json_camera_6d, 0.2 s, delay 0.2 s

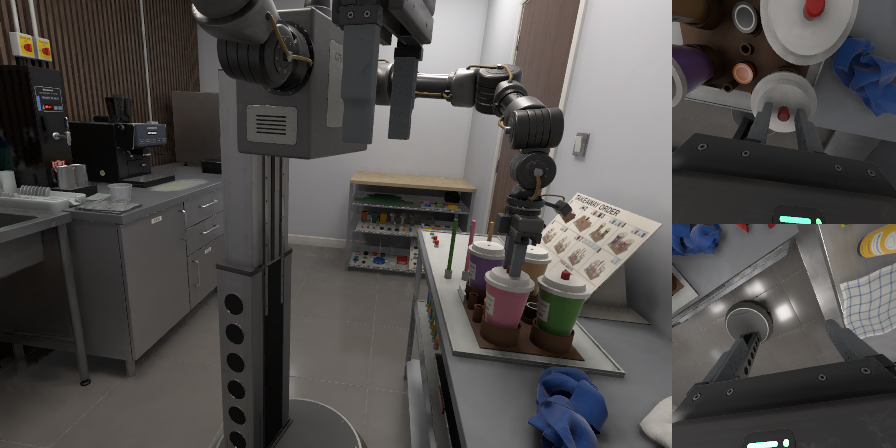R 39 -82 310, -5 96 27, -40 23 -89, 110. L 375 92 783, -5 96 28, -15 27 -95, 32. Base. Camera 463, 5 -96 -27
{"right": {"position": [0.039, -0.082, 0.310], "rotation": [0.917, 0.151, -0.368, -0.395, 0.230, -0.889], "gripper": 0.110}, "left": {"position": [0.375, 0.092, 0.783], "rotation": [0.988, 0.091, -0.128, -0.148, 0.266, -0.953], "gripper": 0.032}, "base": [0.000, 0.000, 0.000]}

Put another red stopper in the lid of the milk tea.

{"right": {"position": [0.039, -0.082, 0.309], "rotation": [0.917, 0.150, -0.368, -0.395, 0.230, -0.889], "gripper": 0.110}, "left": {"position": [0.378, 0.049, 0.794], "rotation": [0.988, 0.091, -0.128, -0.148, 0.266, -0.953], "gripper": 0.032}, "base": [0.000, 0.000, 0.000]}
